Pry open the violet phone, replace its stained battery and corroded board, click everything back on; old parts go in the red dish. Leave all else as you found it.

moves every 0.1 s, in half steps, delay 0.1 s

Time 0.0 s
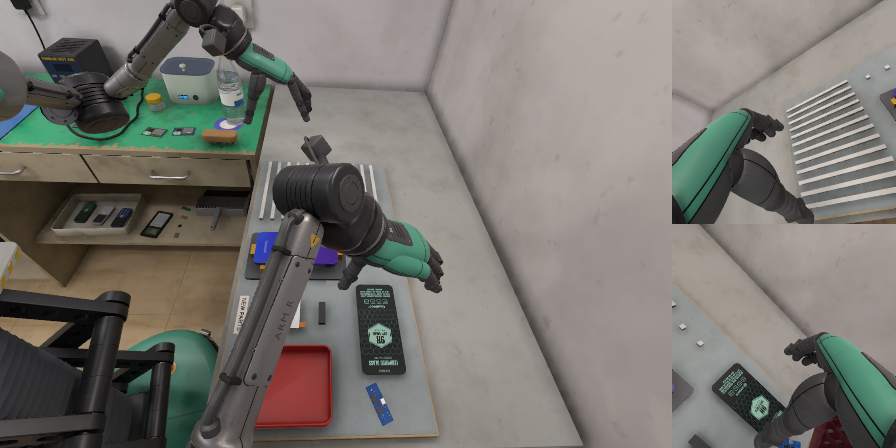C549 R525593312500600500597500525096t515488623i521606624m504606625r487607622l472604602e470574231 L477583397500600500403500476096t515512623i521394624m504394625r487393622l472396602e385585400

hold
R498498498502496500500 L501500496
R494498493503488497500 L502498489
R491496488505478497500 L504498481
R486494484507468494500 L506498472
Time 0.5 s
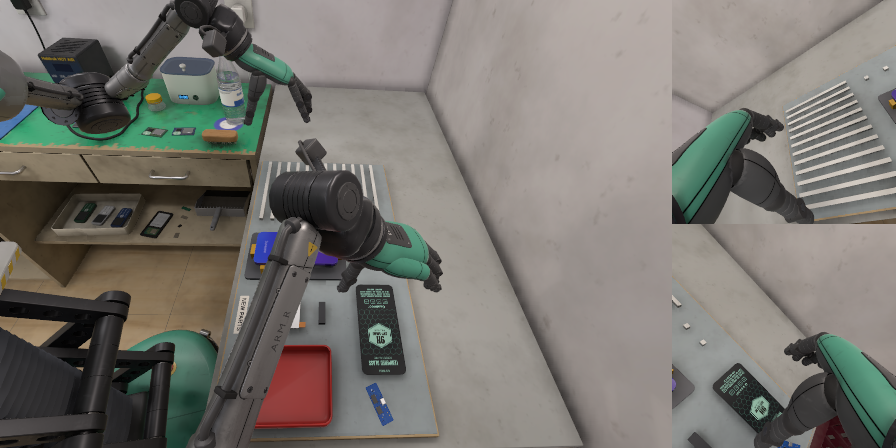C549 R524593311501600501595498531096t515488623i521606624m504606625r487607622l472604602e469575229 L477583396500600500403500476096t515512623i521394624m504394625r487393622l472396602e385585400

R486494483509464494500 L505500468
R486494483509464494500 L505500468
R486496483509464494500 L507498468
R486496483509464494500 L508498470
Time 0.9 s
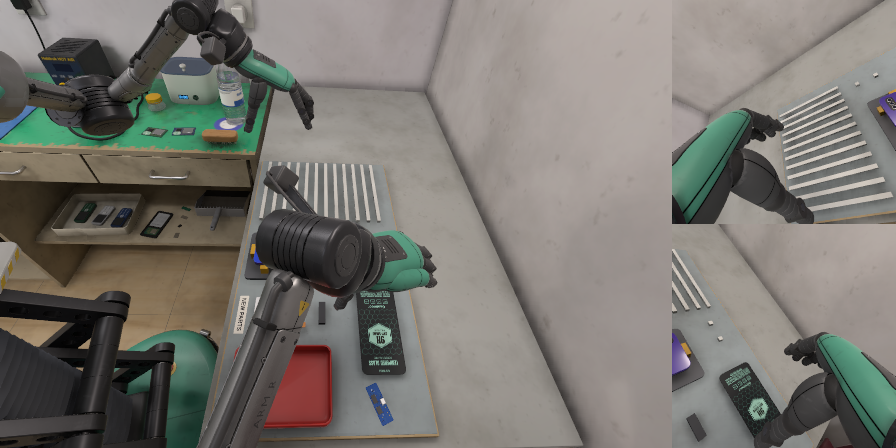C549 R522592308505600508584492554096t515488623i521606624m504606625r487607622l472604602e467577219 L478584389500600500403500476096t515512623i521394624m504394625r487393622l472396602e388586400

R486494483511464494500 L508498470
R486494483511464494500 L507500468
R486494483509464494500 L505500468
R486496483509464496500 L505500468
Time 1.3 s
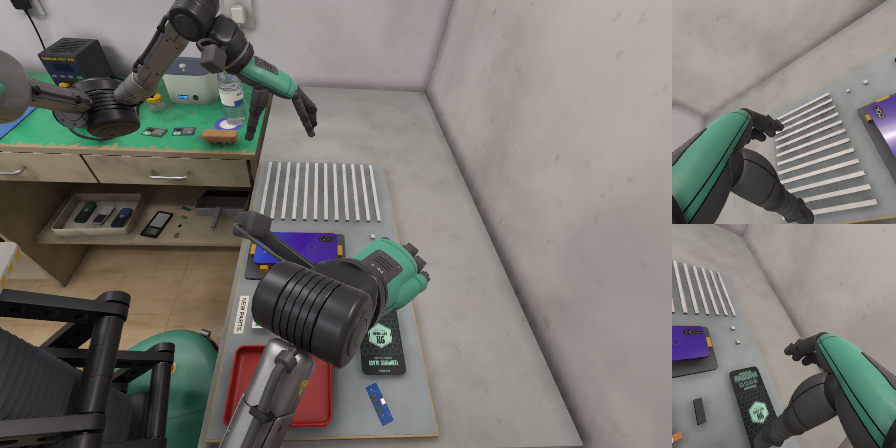C549 R518591304506598518562482576096t515488623i521606624m504606625r487607622l472604602e462577207 L480583381500600500403500476096t515512623i521394624m504394625r487393622l472396602e392586398

R488496482509464496500 L507498474
R488496482509462494500 L506498480
R488494482509462494500 L501500487
R486496483509464494500
